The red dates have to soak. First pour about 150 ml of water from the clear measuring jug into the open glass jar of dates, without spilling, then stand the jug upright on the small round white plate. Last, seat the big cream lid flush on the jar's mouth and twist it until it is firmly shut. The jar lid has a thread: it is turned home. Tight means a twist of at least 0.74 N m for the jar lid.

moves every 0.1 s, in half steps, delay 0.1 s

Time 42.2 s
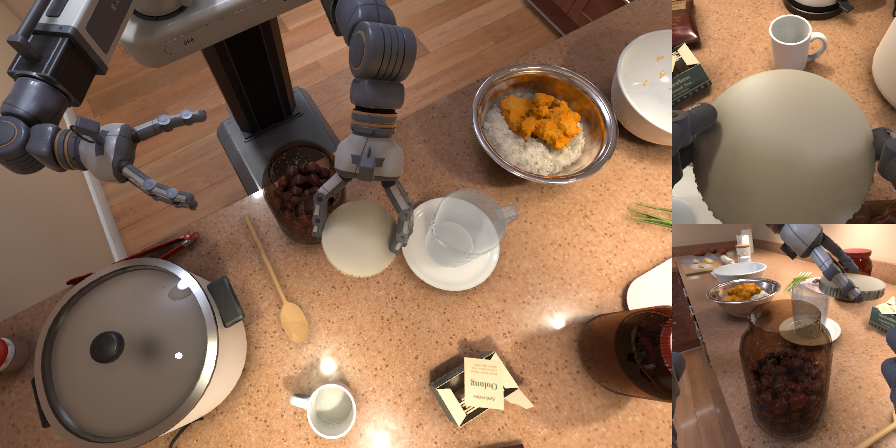C571 R439624322599517502502500400126t500425646i512574647m488574647e383613346 L503629294490567426402505517103t500564645i512449647m488438646e503594362

L441456574
L438472580t500494501m500507501
L437486581i500501499m500508501
L440500578i500501500
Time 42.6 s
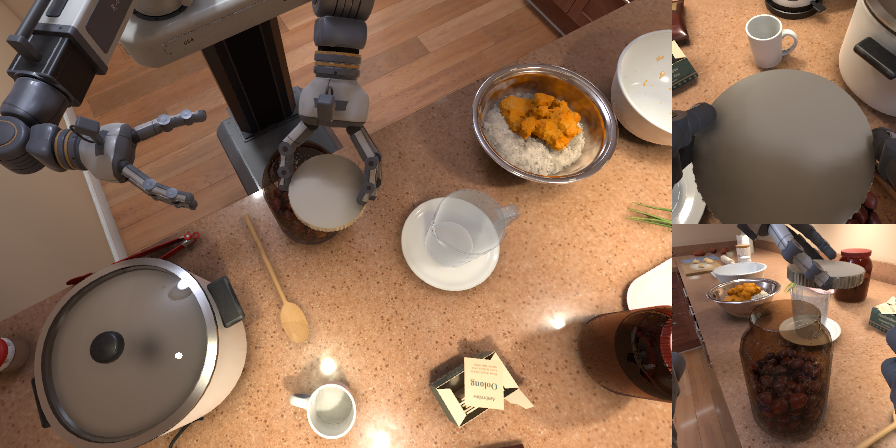C571 R439624322599517502502500400126t500425646i512574647m488574647e383613346 L490621310490567426402505518103t500563645i512448647m488438646e493586377

L447516568
L459524553
L473522536t500495501i500499500m500507501
L486516520t500496501
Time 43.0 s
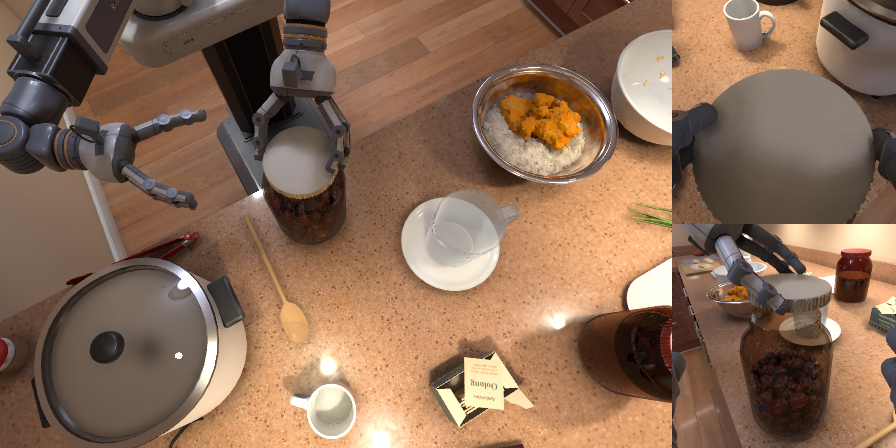C571 R439624322599517502502500400126t500425646i512574647m488574647e383613346 L480624323490567426402505518102t500563645i512449647m488438646e484590391

L493508510m500506501
Li500499500
hold
L501496501t500495501m500507501
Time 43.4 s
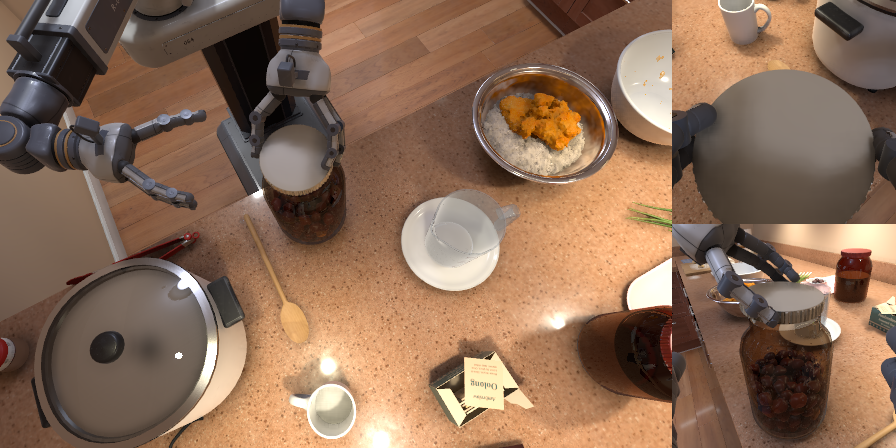C571 R439624322599517502502500400126t500425646i512574647m488574647e383613346 L479626324490567426402505518103t500564645i512448647m488438646e482592393

L501498501t500494501i500501500
L501502501494500500500m500508501
L501506501490500501500t500493501
L501508501490500501500t500494501
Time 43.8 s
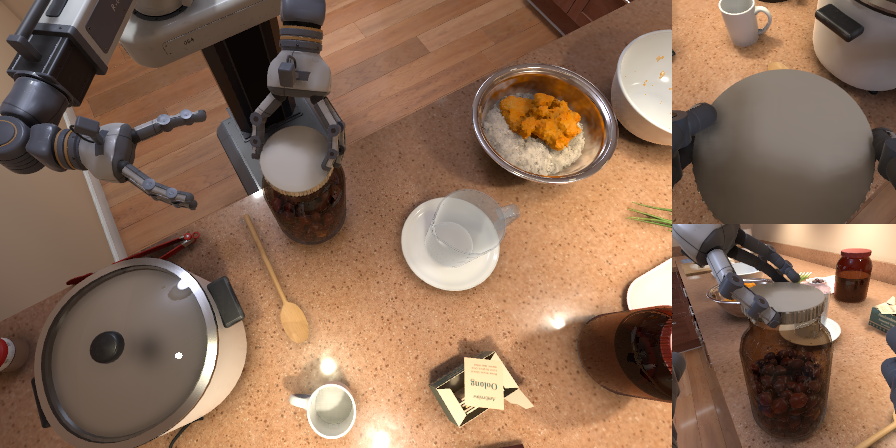C571 R439624322599517502502500400126t500425646i512574647m488574647e383613346 L479627324490565425402505518103t500563645i512449647m488438646e482592394

L501508501493500501500
L501508501t500495501m500507501
L500510503497500500500t500496501i500499500
L500510503
